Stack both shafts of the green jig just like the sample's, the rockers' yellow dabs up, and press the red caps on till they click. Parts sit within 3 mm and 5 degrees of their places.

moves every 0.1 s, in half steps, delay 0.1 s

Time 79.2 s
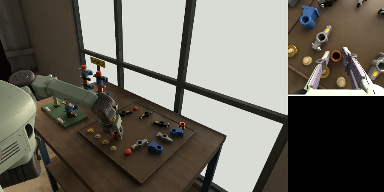C528 R471645432509590543598500480029e379583432

hold
hold
hold
hold
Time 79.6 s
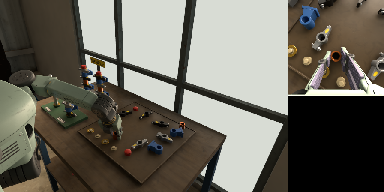C528 R471645432509590543598500480028e379583432

hold
hold
R500492500
R498482500
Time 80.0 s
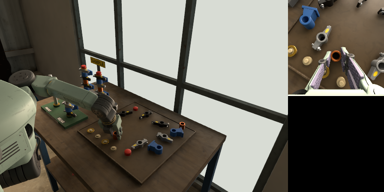C528 R471645432509590543598500480027e379582432

R495464505
R487446508
R468424518
R449412529500498500500
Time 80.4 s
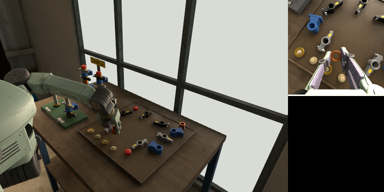C528 R467634434509590543598500480027e374579429

R431406541498488500500e434488458
R419410547500478502500e440486457
R410412552500468502500
R408418552500460502500
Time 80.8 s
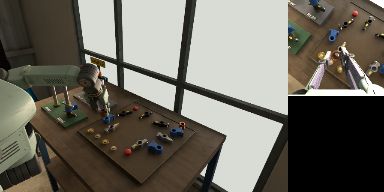C528 R451614443503590543600499494027e360576419

R406422552500458502500
R404424554500456502500
R398426555500456502500
R398432555502458502500e479480464
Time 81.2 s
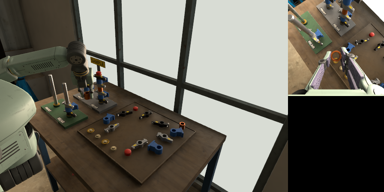C528 R433600453491590542598500521027e354571412

R396438557502458502500
R396446557502458502500
R404466554502466502500
R421488548502480502500
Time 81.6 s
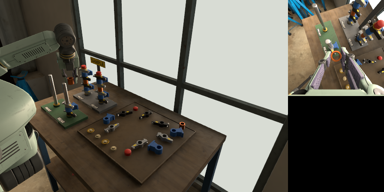C528 R409587466478590537586500551027e350567403

R446500535500490502500
R470504520
R489502509
R496502502502500500500
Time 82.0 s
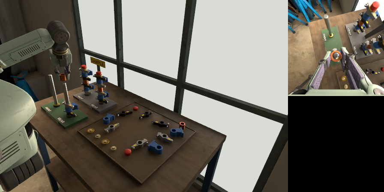C528 R401587472476590536584501554027e348568402

R500500500
hold
hold
hold
R500508500
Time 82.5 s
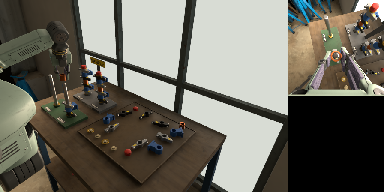C528 R401587472476590537584500554027e348568402

R500516498
R500522498
R500526500
R500530500
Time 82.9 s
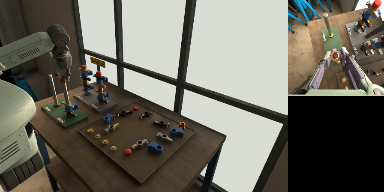C528 R401592472476590537584500554027e346570402

R500536500
R500546500
R500560500
R500570500e485538506
